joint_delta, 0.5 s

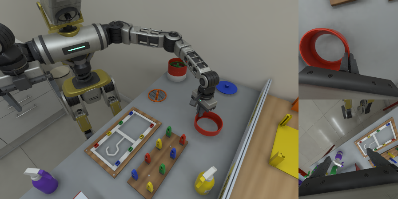R joints 131 49 -102 113 -58 97 -117, 357 -189 314, 0 0 -100, 0 100 0, 110. L joints 84 48 -93 57 90 -81 97, 549 404 63, 0 1 -100, -100 5 0, 4. Torso joints 438. Base. Camera 874 -64 675, -62 35 -70, 52 86 -3

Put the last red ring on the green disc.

R501500501499501502500500 L547735519786493441481496 T499 B500500500
